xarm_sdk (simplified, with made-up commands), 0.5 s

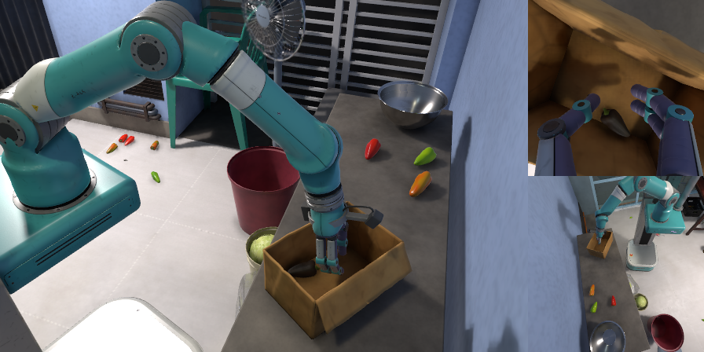R 288 -485 89, 6 -25 -97, -97 -23 0, 31, tips 0 -24 123, 10 22 123, -10 22 124. Camera -201 -708 687, 61 49 -62, 62 -78 0
arm.set_servo_cartesian([287.9, -485.0, 88.6, -179.8, -15.1, -76.6])
arm.set_gripper_position(251)
arm.move_thumb(0.0, -23.8, 122.6)
arm.move_index(9.7, 21.7, 123.3)
arm.move_middle(-9.7, 21.9, 123.6)

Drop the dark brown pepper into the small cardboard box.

arm.set_servo_cartesian([288.4, -484.6, 191.7, -179.5, -15.7, -76.8])
arm.set_gripper_position(545)
arm.move_thumb(0.0, -42.0, 122.6)
arm.move_index(9.7, 40.0, 123.1)
arm.move_middle(-9.7, 40.9, 123.5)
